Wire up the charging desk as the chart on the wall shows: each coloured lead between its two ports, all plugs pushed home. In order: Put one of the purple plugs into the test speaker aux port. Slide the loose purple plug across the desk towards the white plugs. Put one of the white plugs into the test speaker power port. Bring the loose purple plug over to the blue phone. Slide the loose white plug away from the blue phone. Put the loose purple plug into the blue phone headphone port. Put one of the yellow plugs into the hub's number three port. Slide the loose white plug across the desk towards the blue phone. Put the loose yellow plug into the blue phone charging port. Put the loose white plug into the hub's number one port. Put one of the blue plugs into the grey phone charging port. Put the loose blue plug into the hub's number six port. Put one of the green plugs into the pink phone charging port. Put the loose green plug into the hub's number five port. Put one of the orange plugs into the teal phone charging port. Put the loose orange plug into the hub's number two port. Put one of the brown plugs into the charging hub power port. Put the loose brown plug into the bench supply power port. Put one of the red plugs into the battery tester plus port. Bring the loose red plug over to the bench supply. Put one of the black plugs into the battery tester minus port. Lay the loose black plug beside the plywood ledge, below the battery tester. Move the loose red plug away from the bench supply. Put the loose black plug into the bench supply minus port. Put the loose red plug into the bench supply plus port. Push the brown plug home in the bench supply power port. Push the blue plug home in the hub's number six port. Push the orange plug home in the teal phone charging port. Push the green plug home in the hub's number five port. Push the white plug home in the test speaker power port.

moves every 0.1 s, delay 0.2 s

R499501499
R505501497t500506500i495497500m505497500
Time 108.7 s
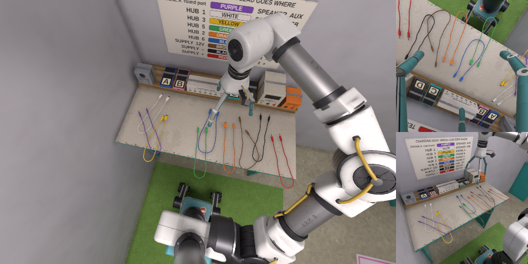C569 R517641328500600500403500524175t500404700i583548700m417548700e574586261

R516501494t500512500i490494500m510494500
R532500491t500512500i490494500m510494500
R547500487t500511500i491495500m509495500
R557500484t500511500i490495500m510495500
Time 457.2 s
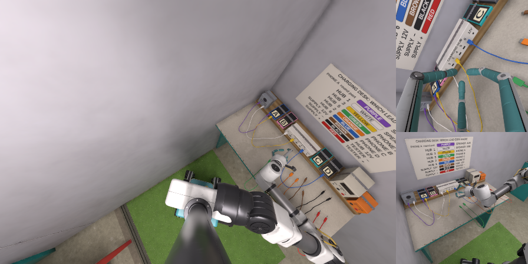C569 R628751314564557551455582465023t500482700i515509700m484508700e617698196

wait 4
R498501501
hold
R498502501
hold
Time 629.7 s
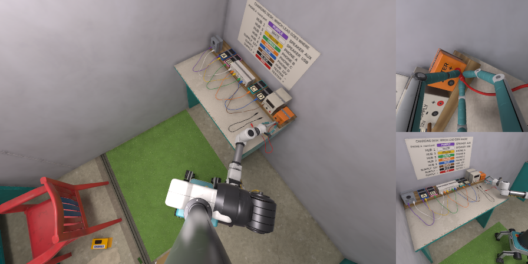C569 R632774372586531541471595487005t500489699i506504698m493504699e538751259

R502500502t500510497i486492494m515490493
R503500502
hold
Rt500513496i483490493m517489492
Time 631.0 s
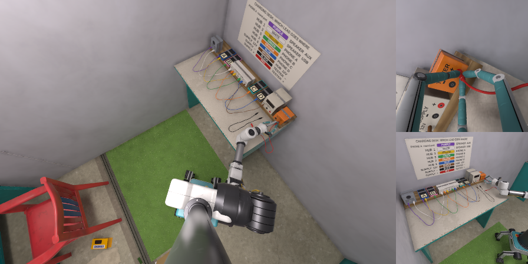C569 R635774373586531541472595487005t500489698i506504699m494505699e540750260

R504500502
hold
hold
R505500502t500520492i473482485m526481485
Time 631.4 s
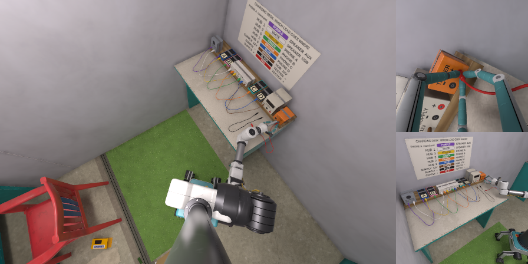C569 R636774374586531541472595487005t500489698i506505699m494505699e541750261

R506500503t500521492i472481484m527480485
R508500504
R508499505m527480485
R508499505
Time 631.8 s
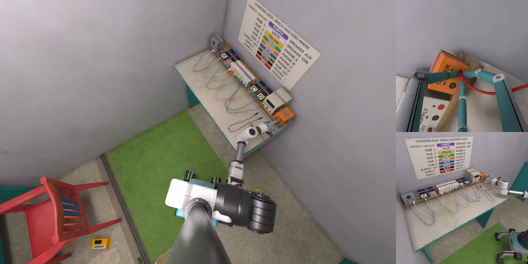C569 R636774374586531541472595487004t500490698i506505698m494505698e542750261

hold
R507500504
Ri472480483m526478484
hold
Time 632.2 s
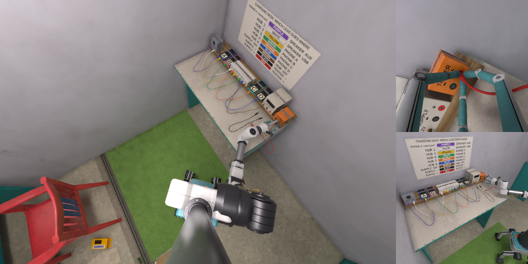C569 R637774375586531541472595487004t500490698i506505699m494506698e543750262

hold
R501499500t500510497i485489493m514489494
R498499498t500501500i500500501m500500501
R497500497t500499500i501500500m499500500
R495500496t500498500i501500500m499500500
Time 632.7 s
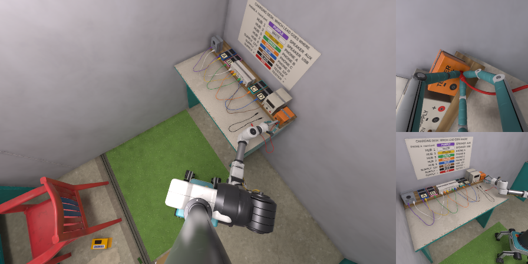C569 R637774374586531541472595487006t500489698i507506699m494506699e542750261

R489500494t500498500i501500499m499500499
R482499490t500498499i502501499m499501499
R474495484498497503500t500498500m499501499
R469490480497495506500t500499500i501501500
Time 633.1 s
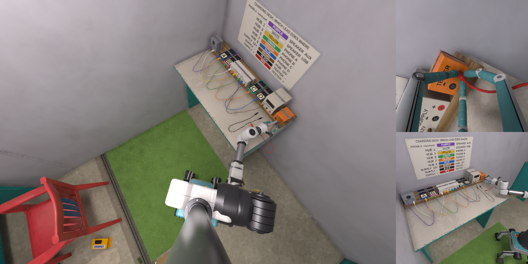C569 R634774373586531541472595487011t500487698i509506699m491507699e539751259

R472478480495492509500i504502501m496501501
R478471484495491509500t500499501m496501501
R486474491496493507500t500498501m496500501
Ri502500500
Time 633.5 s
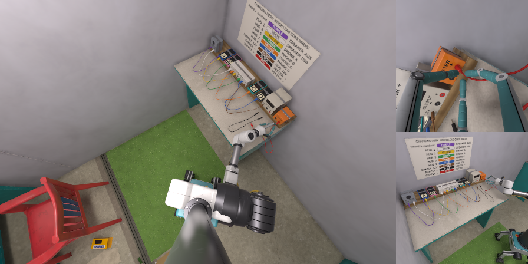C569 R625769367579540546465592480017t500485698i513508699m488509699e530752253

hold
hold
R499500499
hold
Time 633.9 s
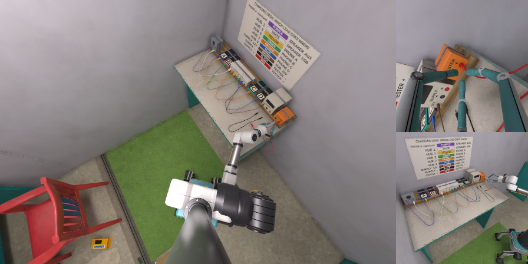C569 R623765366576544548463590477020t500484699i515508699m486508700e529751252

R498500497499496500500t500499500m499501500
R495500494498489501500e510504481
R492500491497482501500e519506467
R489500489496478501500e528506459
R488500489496477501500
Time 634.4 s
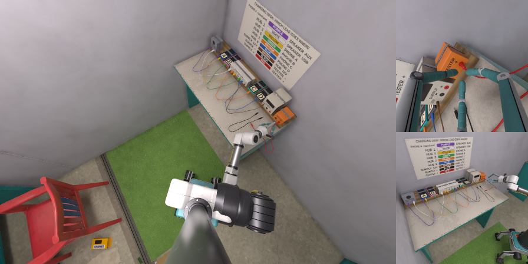C569 R622765365571545554465589472021t500483699i515508699m485509700e531752247

R489500490496477501500
R489500491496476502500e569495449
R489499491496476502500e583487447
R489500491496476502500e593477447
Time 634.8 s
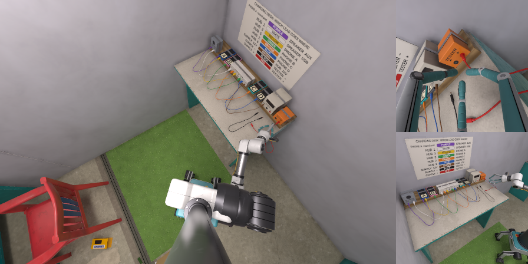C569 R617765363555549568473587459021t500483699i515508699m485509700e544753233

R489500491495476502500e595467452
R489501491495476502500e596457457
R489500491495476502500e591450463
R489501492495476502500e587444470
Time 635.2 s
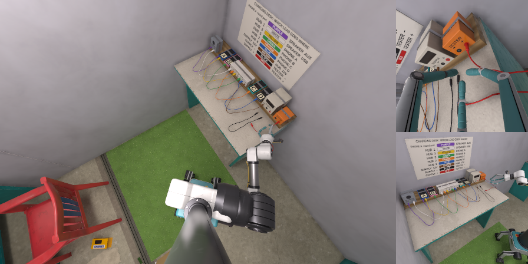C568 R612766361534553578484585449021t500483699i515508699m485509700e572745218

R489500493495476502500e585435477
R489500493496476502500e585425485
R489500493496476502500e583415493
R489501493495477502500e576411502
